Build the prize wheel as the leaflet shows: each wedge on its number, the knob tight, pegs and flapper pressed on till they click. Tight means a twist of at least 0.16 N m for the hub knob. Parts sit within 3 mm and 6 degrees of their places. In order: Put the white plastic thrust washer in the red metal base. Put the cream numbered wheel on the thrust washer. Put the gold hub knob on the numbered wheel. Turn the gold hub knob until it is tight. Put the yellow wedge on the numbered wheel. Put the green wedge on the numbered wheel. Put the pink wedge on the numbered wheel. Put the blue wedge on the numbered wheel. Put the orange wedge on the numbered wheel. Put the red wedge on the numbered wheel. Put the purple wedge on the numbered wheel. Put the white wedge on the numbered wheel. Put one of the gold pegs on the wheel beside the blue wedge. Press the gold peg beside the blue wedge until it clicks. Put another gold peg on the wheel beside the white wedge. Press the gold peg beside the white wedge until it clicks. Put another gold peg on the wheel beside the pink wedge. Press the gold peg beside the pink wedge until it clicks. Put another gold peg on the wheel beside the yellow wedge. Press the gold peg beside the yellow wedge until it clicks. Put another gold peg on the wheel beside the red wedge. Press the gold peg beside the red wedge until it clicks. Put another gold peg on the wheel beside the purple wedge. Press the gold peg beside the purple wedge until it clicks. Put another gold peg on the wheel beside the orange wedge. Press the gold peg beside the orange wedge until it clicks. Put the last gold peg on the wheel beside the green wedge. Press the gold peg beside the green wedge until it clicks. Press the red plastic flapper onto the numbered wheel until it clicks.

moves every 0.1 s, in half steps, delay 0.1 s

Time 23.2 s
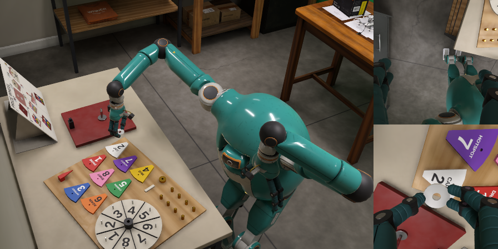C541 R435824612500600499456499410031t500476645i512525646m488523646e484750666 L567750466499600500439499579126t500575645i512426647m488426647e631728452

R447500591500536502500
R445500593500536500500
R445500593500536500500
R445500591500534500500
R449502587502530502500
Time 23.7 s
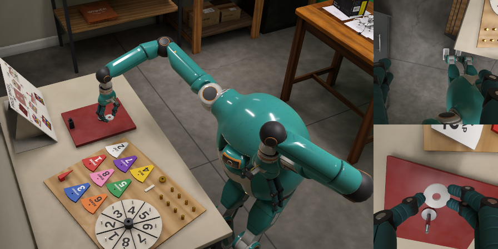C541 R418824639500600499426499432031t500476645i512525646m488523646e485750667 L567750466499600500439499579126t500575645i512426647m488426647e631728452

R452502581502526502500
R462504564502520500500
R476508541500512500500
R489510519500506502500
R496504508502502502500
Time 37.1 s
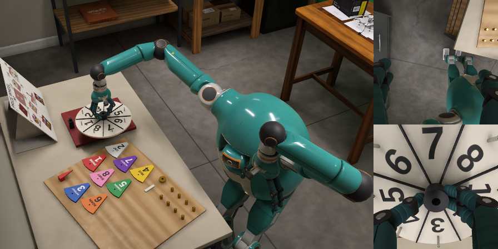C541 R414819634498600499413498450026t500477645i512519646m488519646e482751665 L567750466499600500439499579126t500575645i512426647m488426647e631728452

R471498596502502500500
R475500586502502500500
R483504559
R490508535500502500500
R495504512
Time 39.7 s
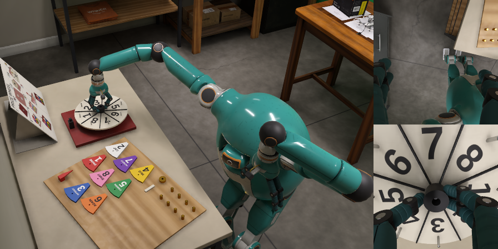C541 R407830656498600499412498453026t500477645i512519646m488519646e481754665 L567750466499600500439499579126t500575645i512426647m488426647e631728452

R500510498
R498510500
R498510500
R500508498
R500508498
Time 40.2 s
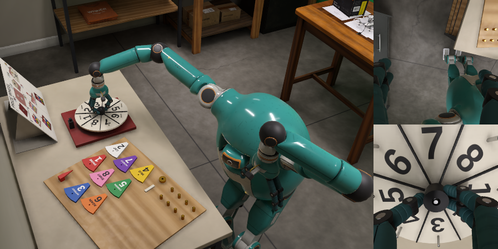C541 R407833656498600499412498453026t500477645i512519646m488519646e480755665 L567750466499600500439499579126t500575645i512426647m488426647e631728452

R498510498
R498510498
R500510498
R500510498
hold
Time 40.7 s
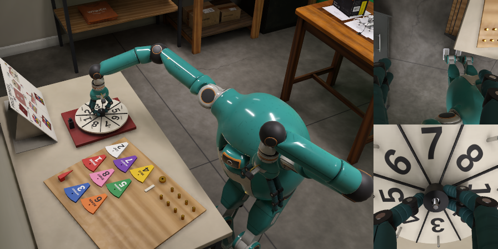C541 R407836656498600499412497453025t500476645i512519646m488519646e480756664 L567750466499600500439499579126t500575645i512426647m488426647e631728452

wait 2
R498500498t500515495i500489496m500489496
Rt500501500i500499500m500499500
Rt500499500i500501500m500501500
Rt500498500i500503500m500503500
R500500500t500498500i500504500m500504500
Rt500494500i500510500m500509500
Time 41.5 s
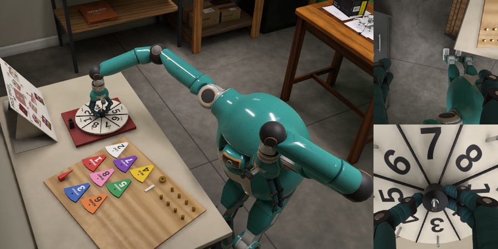C541 R407837656498600499412497453030t500473645i512520647m488521646e479756664 L567750466499600500439499579126t500575645i512426647m488426647e631728452

Rt500492500i500510500m500509500
Ri500508500
Rt500499500m500504500
hold
hold
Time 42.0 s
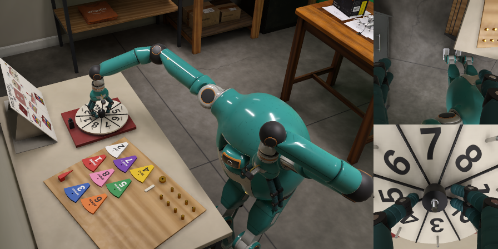C541 R407837656498600499412497453047t500467645i512531647m488531646e479756664 L567750466499600500439499579126t500575645i512426647m488426647e631728452

hold
hold
R500498500
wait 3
R500488500t500502500i500499500m500499500
R502472498t500507499i500495499m500495499
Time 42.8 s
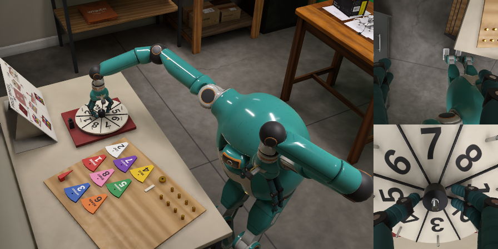C541 R407836656498600499412497453046t500468645i512531647m488531646e480756664 L567750466499600500439499579126t500575645i512426647m488426647e631728452

R513456485500498500500t500503500i500498500m500498500
R526450466500492500500t500508498i500493499m500494499
R551464437500476500500t500498501i500501501m500501501
R571486412498460498500
R581498401500440498500m500503501
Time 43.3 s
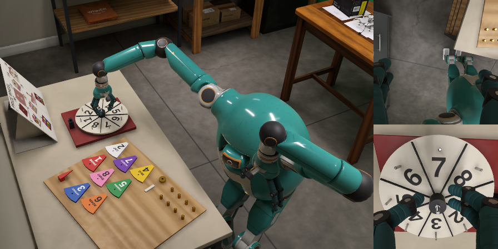C541 R417827643498600498421497439039t500472645i512528647m488528646e486748668 L567750466499600500439499579126t500575645i512426647m488426647e631728452

R583500399500424500500i500502500
R583500399498414500500t500499500
R583500399498410498500
R580502397500408498500
R580502397500408498500
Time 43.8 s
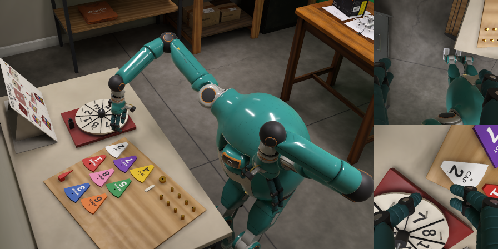C541 R440827616499600498488498401043t500470646i512530647m488529647e489744668 L567750466499600500439499579126t500575645i512426647m488426647e631728452

R581500399500410498500
R583500399500410500500
R582500397500410500500
R582500397500410498500
R580500397500410498500e432552438
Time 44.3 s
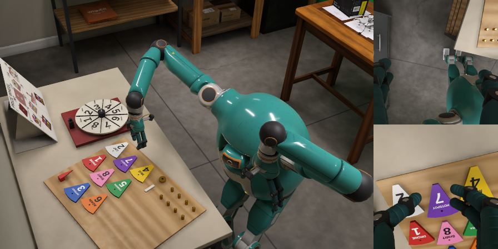C541 R460827591500600498560499420043t500470646i512530647m488529647e481751664 L567750466499600500439499579126t500575645i512426647m488426647e631728452

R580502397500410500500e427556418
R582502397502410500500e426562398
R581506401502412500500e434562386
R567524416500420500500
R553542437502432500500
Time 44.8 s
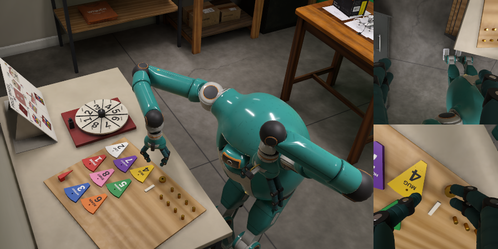C541 R483829563500600500600500498043t500470646i512530647m488529647e460770634 L567750466499600500439499579126t500575645i512426647m488426647e631728452

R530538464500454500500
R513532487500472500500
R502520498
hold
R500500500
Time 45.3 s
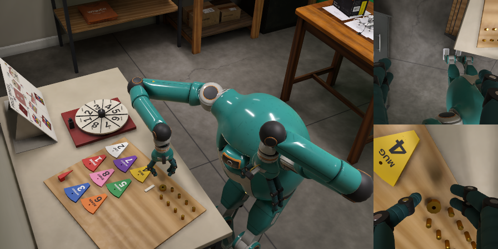C541 R487836558500600501598500522043t500470646i512530647m488529647e458776626 L567750466499600500439499579126t500575645i512426647m488426647e631728452

R500500500500500500500
R500500500500496500500
R501500490500476498500
R503500478498456498500
R502500460498438500500
R503500450500428500500
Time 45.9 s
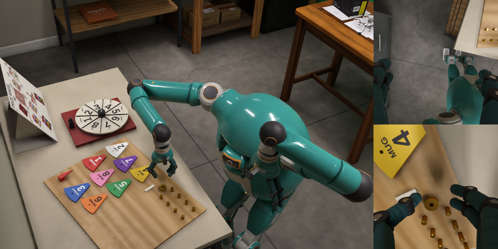C541 R487836556500600500592500538043t500470646i512530647m488529647e458777624 L567750466499600500439499579126t500575645i512426647m488426647e631728452

R503500454500432500500
R502502470500444498500
R501502486498468500500
R500500496498488500500
hold
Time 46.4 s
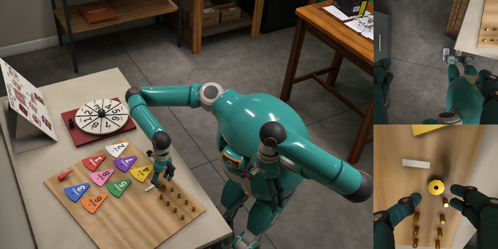C541 R488836546500600500560500580043t500470646i512530647m488529647e457779615 L567750466499600500439499579126t500575645i512426647m488426647e631728452

hold
R502508502500502500500
R502520502
R502536502
R500544502500502500500
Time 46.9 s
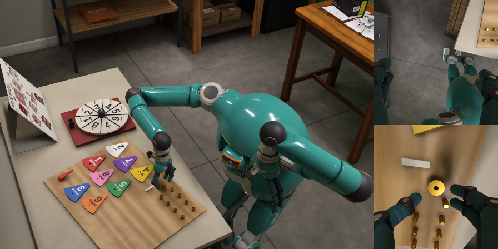C541 R488839546501600500560500580043t500470646i512530647m488529647e457782615 L567750466499600500439499579126t500575645i512426647m488426647e631728452

R500538502
R500526502
R500514500
hold
hold
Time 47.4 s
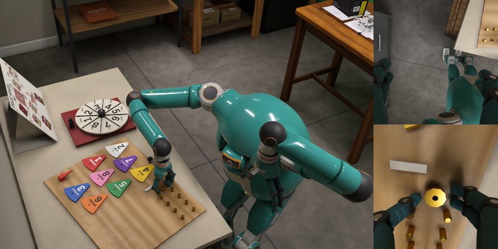C541 R488846547501600500561500579043t500470646i512530647m488529647e457785615 L567750466499600500439499579126t500575645i512426647m488426647e631728452

Rt500506500i500495500m500495500
hold
Ri500495500m500495500
Rt500506500i500495500m500495500
Rt500506500i500495500m500495500
